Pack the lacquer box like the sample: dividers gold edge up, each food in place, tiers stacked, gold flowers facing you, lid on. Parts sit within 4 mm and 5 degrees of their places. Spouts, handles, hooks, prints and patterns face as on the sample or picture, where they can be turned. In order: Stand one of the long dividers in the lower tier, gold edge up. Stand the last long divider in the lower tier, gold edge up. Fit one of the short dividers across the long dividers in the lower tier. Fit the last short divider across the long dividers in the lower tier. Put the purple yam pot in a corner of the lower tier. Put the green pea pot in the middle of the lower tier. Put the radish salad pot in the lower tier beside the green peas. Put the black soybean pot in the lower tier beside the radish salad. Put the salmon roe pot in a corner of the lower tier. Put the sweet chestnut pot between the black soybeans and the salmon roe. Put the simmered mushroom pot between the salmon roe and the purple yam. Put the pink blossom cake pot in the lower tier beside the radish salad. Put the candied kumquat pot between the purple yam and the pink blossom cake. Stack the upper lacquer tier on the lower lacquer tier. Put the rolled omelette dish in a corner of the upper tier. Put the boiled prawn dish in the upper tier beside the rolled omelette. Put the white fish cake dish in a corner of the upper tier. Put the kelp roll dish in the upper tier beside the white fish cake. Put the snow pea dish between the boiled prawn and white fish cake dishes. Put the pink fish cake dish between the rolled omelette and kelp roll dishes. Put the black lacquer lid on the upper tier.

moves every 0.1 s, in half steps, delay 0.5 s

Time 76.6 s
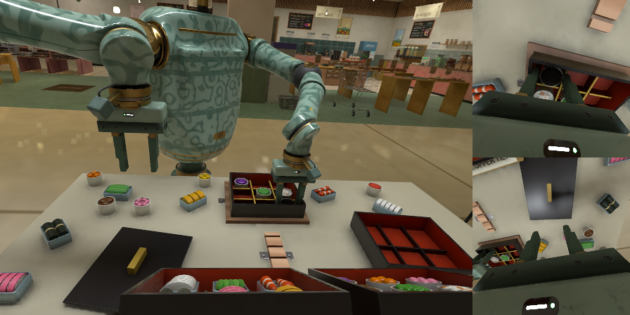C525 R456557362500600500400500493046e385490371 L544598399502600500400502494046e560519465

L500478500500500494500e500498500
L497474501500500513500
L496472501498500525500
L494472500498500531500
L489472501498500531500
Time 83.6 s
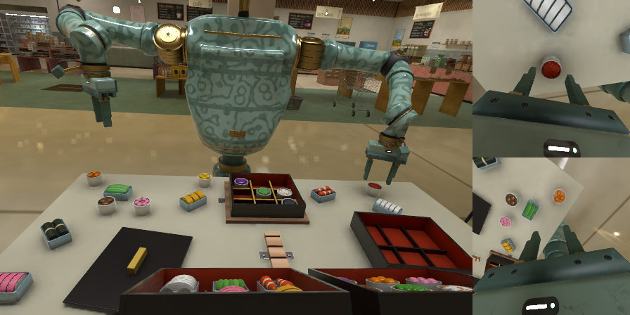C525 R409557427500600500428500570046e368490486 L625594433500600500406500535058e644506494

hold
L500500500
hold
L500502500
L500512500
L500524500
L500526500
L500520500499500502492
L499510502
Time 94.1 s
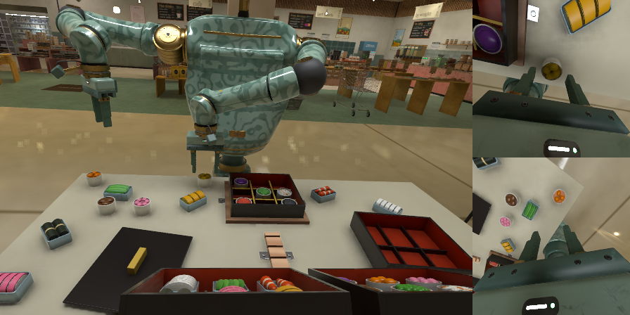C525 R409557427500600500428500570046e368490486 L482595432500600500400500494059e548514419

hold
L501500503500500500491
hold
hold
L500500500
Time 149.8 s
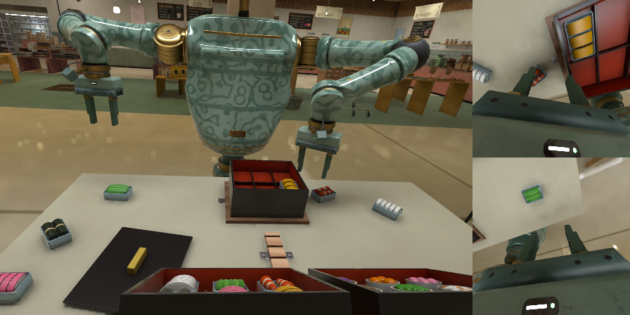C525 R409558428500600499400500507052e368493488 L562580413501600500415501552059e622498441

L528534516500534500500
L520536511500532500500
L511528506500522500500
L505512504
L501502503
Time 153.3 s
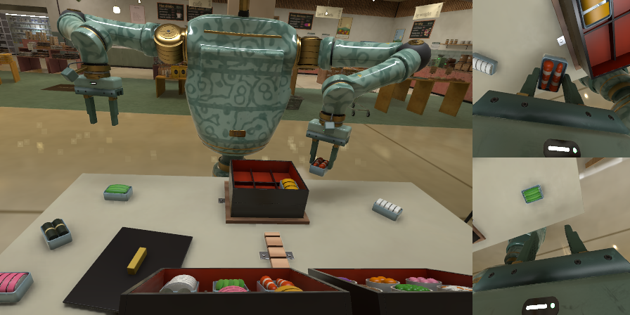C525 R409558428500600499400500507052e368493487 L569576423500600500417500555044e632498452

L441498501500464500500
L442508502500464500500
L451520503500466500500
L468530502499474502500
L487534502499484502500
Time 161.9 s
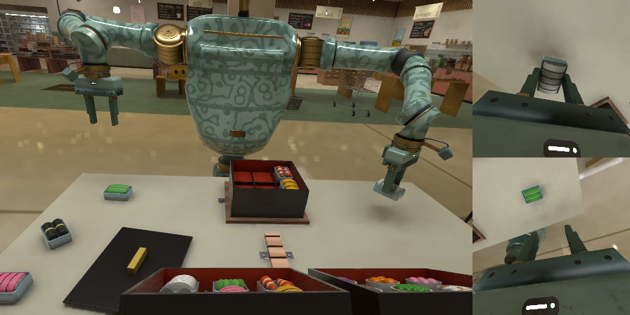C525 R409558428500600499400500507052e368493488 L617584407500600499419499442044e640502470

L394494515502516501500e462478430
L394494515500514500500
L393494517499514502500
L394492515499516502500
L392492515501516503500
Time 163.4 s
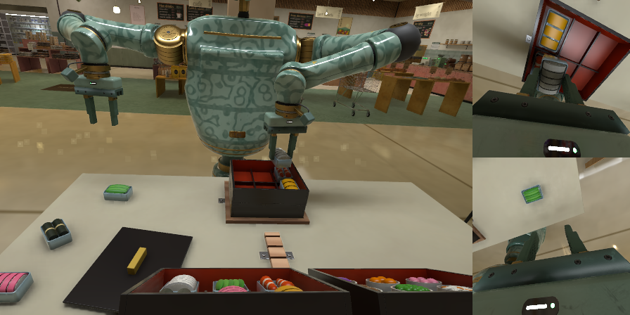C525 R409558428500600500400500507052e368494488 L535571419501600500402500482044e601490426

L496524501
L500508500500500500500
hold
hold
hold
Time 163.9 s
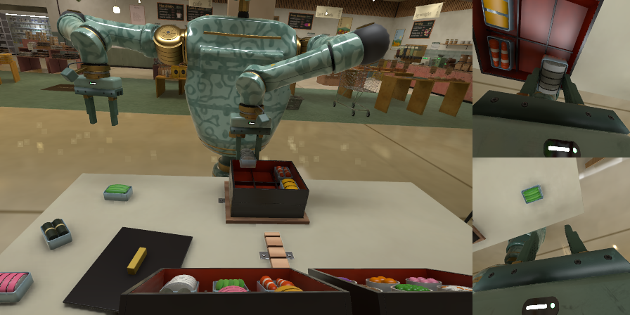C525 R409558428500600500400500507052e368494488 L513576422500600500400500493044e580493418

hold
L502498501
hold
L502498501
hold
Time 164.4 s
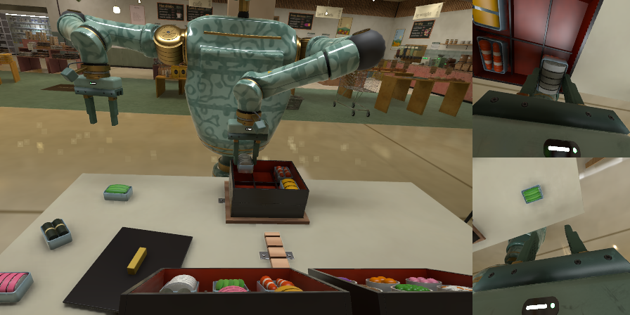C525 R409558428500600499400500507052e368493488 L513579422500600500400500494044e578496418

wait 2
L497502501
L497506503
L497514503
L499520502e500524500
L500524500e500526500
L500522500
L500520500
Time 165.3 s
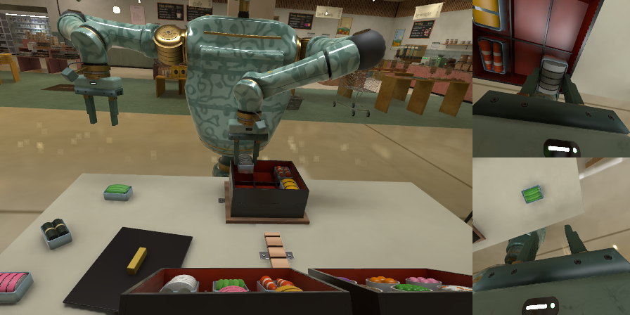C525 R409558428500600499400500507052e368493488 L513580422500600500400500494044e578496418

L500516500
L502512501
L501506503
hold
L500500500
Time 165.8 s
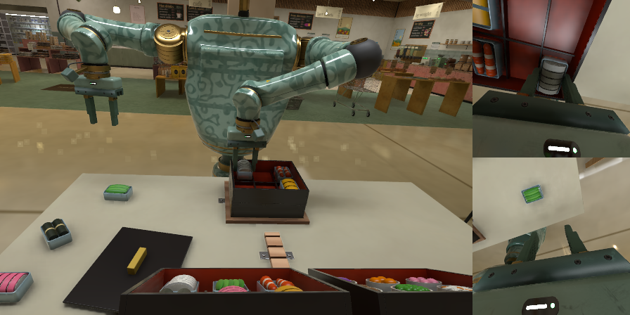C525 R409558428500600500400500507052e368493487 L512585422500600500400500494044e578501417

hold
hold
L500498500500500500503
hold
R501500498500502500508 L499498502499500504500
R501506485501514498500 L499496502499500516500
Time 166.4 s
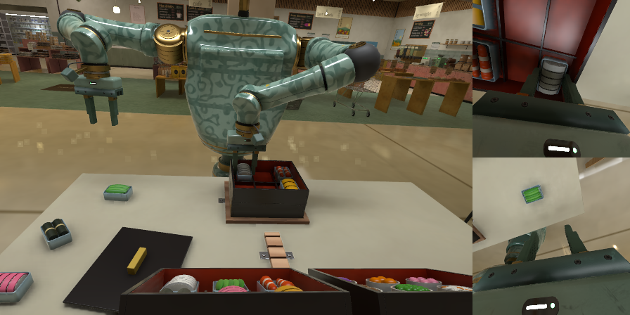C525 R409558428500600499400500507052e368493488 L512588422500600500400500494044e578503417

R499514472501528498500 L499494502500500532500
R497518463500536500500 L499492502499500540500
R498518461500538500500 L497490501498500539500
R496518461500538500500 L493488502498500539500
R496518461500538500500 L491484501498500537500
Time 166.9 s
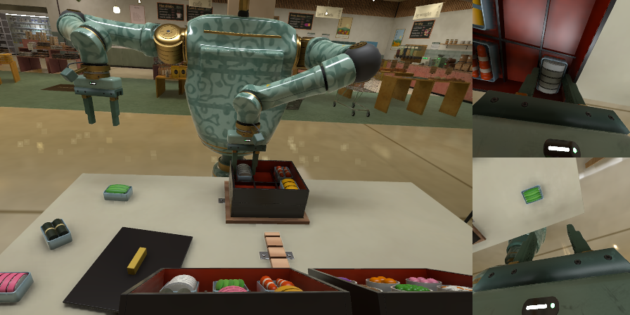C525 R409558427500600500401500511060e367494486 L512587422495600499400495494047e581504418

R496518461499538502500 L496472501498500518500
R496518461499538502500 L500454500499500496500
R496518463500538500500 L508438501501500477500
R496518463500538500500 L518426502502500467500
R496518461500538500500 L536426506502500463500
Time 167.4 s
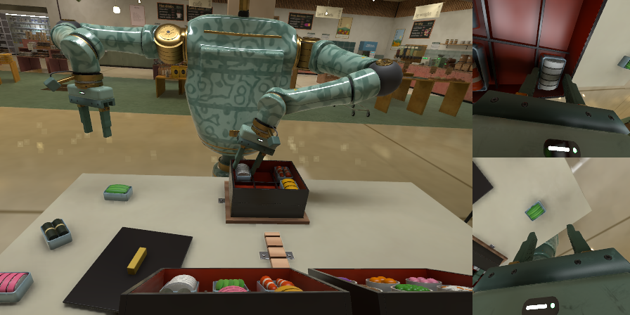C525 R408563418501600500409500541060e368501479 L512585422464593498407464494047e598512424

R498518461498538499500 L554430509502500461500
R498518461498538499500 L568440512504500463500
R496518461500538500500 L578450513504500470500
R496518461500538500500 L590460515503500480500
R498518461499538502500 L599466518
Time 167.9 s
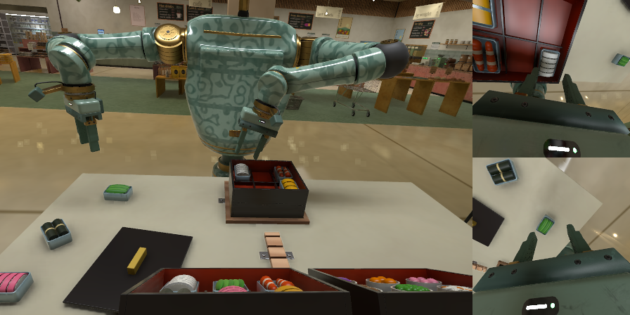C525 R407568407500600501429499570060e369510470 L514570422475597498403475494047e598500423

R498518461499538502500 L605470520
R498518461498538499500 L605474520
R498518461498538499500 L603476519
R496518461500538500500 L603476519e596518597
R496518461499538502500 L605476520e586528604
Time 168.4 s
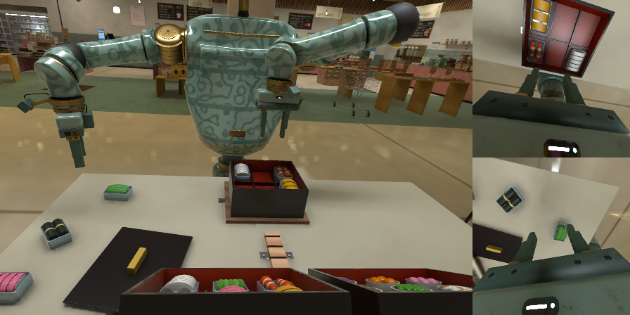C525 R406573396501600501458500591060e373517462 L533557426499600500400499494047e600480428

R498518461499538502500 L605476520
R498520461498538499500 L604476522503500499500
R496520463498538499500 L603476519
R497522465500538500500 L605478520
R497522463500538500500 L605482520
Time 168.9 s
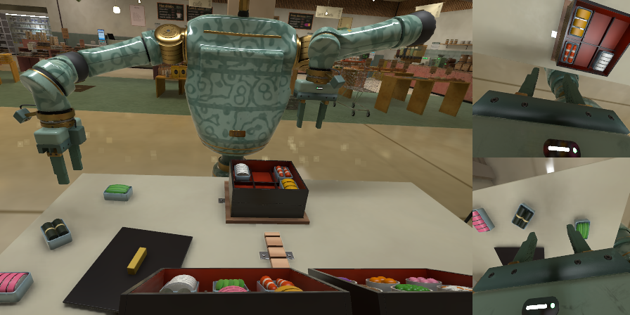C525 R405579386500600501492499600060e378522454 L561550430499600499400499494047e626480450

R497524463500540500500 L603498519501500498500
R497526465499538502500 L596516517
R497530470497538501500 L575542514
R497532472498538499500 L554560509
R497534478500536500500 L530560506
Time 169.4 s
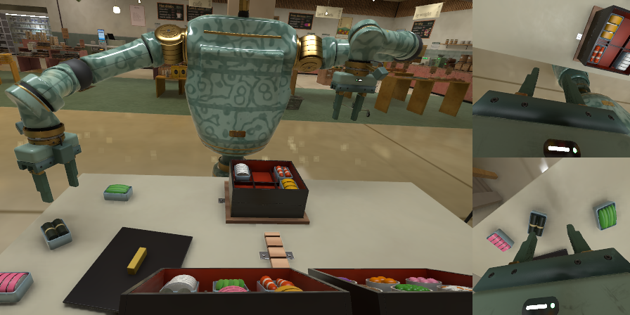C525 R404584376500600501528499596060e384526446 L588544435499600500400499494047e642492480

R499532485500532500500 L513548504
R500520494500520500500 L504528501
hold
R500500500
hold
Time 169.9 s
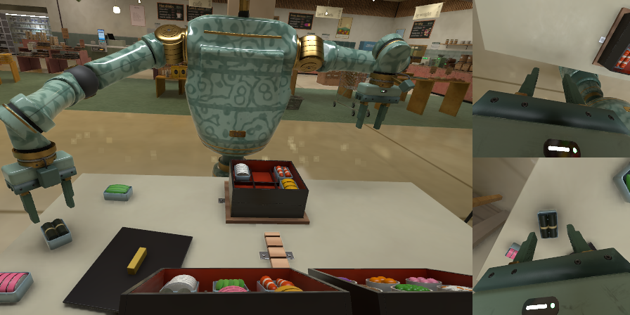C525 R403593367500600501562499578060e392531438 L608554439500600500400500494047e644508501

hold
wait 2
L499498502
hold
L499500502
hold
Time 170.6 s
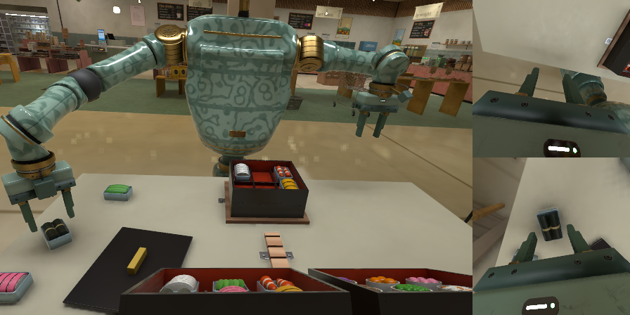C525 R404596366500600501569499572060e394532437 L609557439500600500400500494047e644509501

hold
R497512501
R497526501
R498532499
R498530499497500501492
R499520502
R501510503500500500500
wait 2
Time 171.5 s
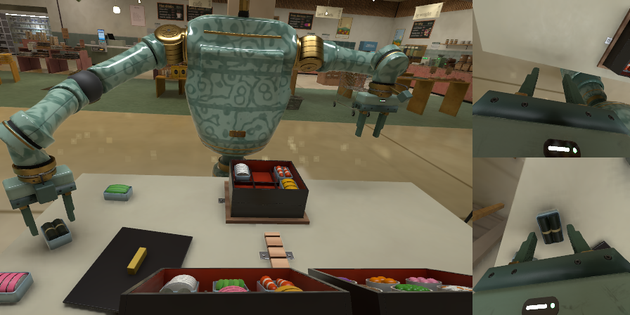C525 R403600366500600501569499572060e395533437 L608557439500600500400500494047e644509501

hold
R500500500500500500491
hold
hold
hold
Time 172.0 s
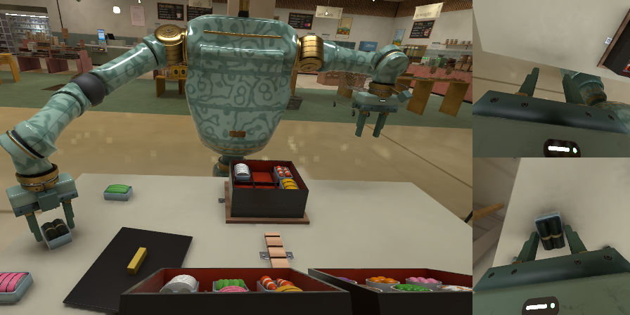C525 R403604366500600500569500573052e396535437 L609557439500600500400500494047e644509501

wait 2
R499476502500502500500
R501448503500506500500
R511418504498512499500
R528406509500516500500
R549408516500516500500
R570422523503516499500e488466498
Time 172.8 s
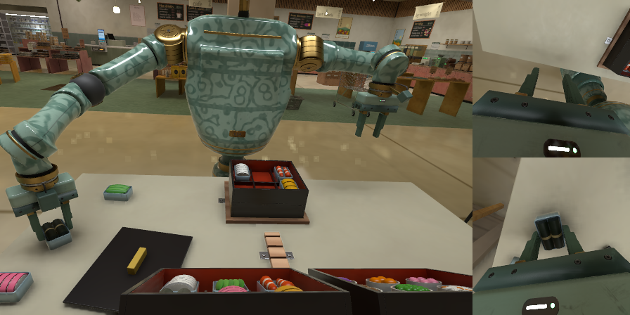C525 R403604366500600500569500572045e396535437 L609557439500600500400500494047e644509501

R589444531503518499500e496472494
R598464535503518499500 Le499508502
R606482537501518498500
R608490536500518500500
R608494536503518499500
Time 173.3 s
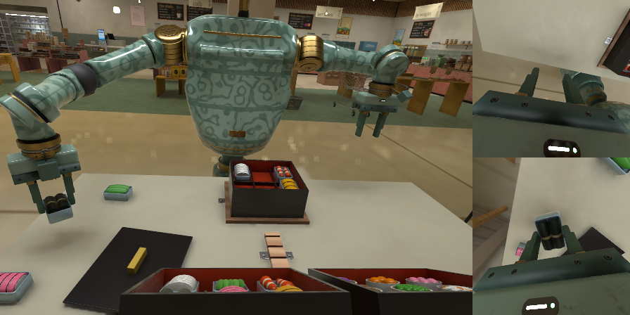C525 R409584367500600499576501565045e390528438 L608557439500600500400500494047e644509501

R608494536503518499500
R608494536501518498500
R608494536501518498500
R608494536501518498500
R606492535501518498500
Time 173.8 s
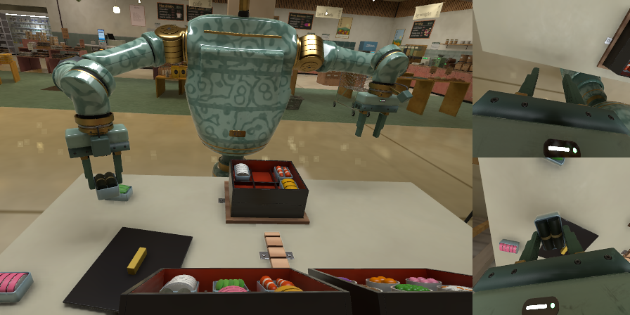C525 R434575376499600499586501551045e392524435 L608558439500600500400500494047e644509501

R606492535500518500500
R606494537502516501500e571500463
R606494537503516499500
R606494537501518498500
R606496535501518498500
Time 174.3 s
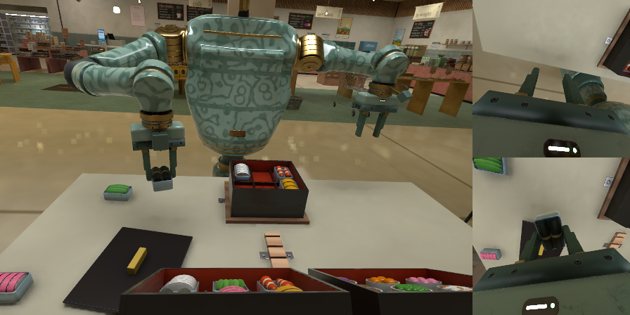C525 R463574385500600500593500536045e403523426 L608558439500600500400500494047e644509501

R604500535501518498500
R595512531501516498500e582508487
R575524527500514500500e568520497
R545534517500510500500
R521538507499506497500
